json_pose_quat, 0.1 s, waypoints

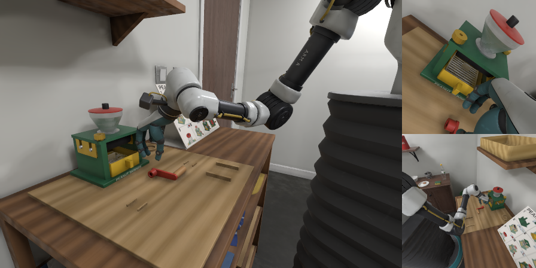R 407 -456 83, 0 0 -100, 41 -91 0, 33, tips 15 23 124, 23 71 125, 6 71 125, -10 40 66, -22 39 60. Base. Camera 572 45 303, -53 -79 -29, -83 55 2
{"arm": {"position": [0.407, -0.456, 0.083], "rotation": [0.000, 0.977, 0.212, -0.001], "gripper": 0.033, "thumb": [0.015, 0.023, 0.124], "index": [0.023, 0.071, 0.125], "middle": [0.006, 0.071, 0.125], "ring": [-0.010, 0.040, 0.066], "little": [-0.022, 0.039, 0.060]}, "base": [0.000, 0.000, 0.000]}

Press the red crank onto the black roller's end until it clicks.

{"arm": {"position": [0.406, -0.457, 0.058], "rotation": [0.001, 0.977, 0.212, -0.003], "little": [-0.021, 0.039, 0.060]}}
